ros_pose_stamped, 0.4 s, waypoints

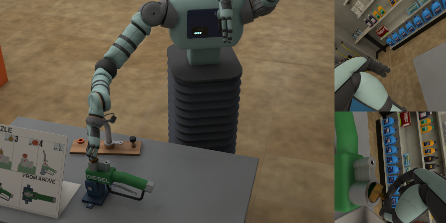R 571 -525 192, 8 -45 -89, 99 13 2, 0, tips 15 32 91, 17 47 92, 5 38 53. L 444 -24 583, 0 0 -100, -100 0 0, 81, tips 13 10 103, 18 -89 104, 3 -90 105. Base. Camera 1943 -380 1262, -83 9 -55, 11 99 -1
right_pose: {position: {x: 0.5708, y: -0.5247, z: 0.1920}, orientation: {x: 0.642, y: 0.730, z: -0.145, w: 0.184}}
right_gripper: {position: 0.0000}
right_thumb: {thumb_x: 0.0150, thumb_y: 0.0319, thumb_z: 0.0907}
right_index: {index_x: 0.0174, index_y: 0.0473, index_z: 0.0918}
right_middle: {middle_x: 0.0054, middle_y: 0.0378, middle_z: 0.0529}
left_pose: {position: {x: 0.4444, y: -0.0237, z: 0.5830}, orientation: {x: 0.707, y: -0.707, z: 0.000, w: 0.001}}
left_gripper: {position: 0.0806}
left_thumb: {thumb_x: 0.0127, thumb_y: 0.0103, thumb_z: 0.1033}
left_index: {index_x: 0.0178, index_y: -0.0890, index_z: 0.1043}
left_middle: {middle_x: 0.0034, middle_y: -0.0895, middle_z: 0.1052}
base: {forward: 0.0000, left: 0.0000, turn_left: 0.000}

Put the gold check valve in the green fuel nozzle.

right_pose: {position: {x: 0.5705, y: -0.5217, z: 0.1977}, orientation: {x: 0.623, y: 0.708, z: -0.206, w: 0.262}}
right_gripper: {position: 0.0004}
right_thumb: {thumb_x: 0.0163, thumb_y: 0.0422, thumb_z: 0.0847}
right_index: {index_x: 0.0175, index_y: 0.0372, index_z: 0.0856}
right_middle: {middle_x: 0.0054, middle_y: 0.0378, middle_z: 0.0528}
left_pose: {position: {x: 0.4444, y: -0.0237, z: 0.5829}, orientation: {x: 0.707, y: -0.707, z: 0.000, w: 0.001}}
base: {forward: 0.0000, left: 0.0001, turn_left: 0.000}
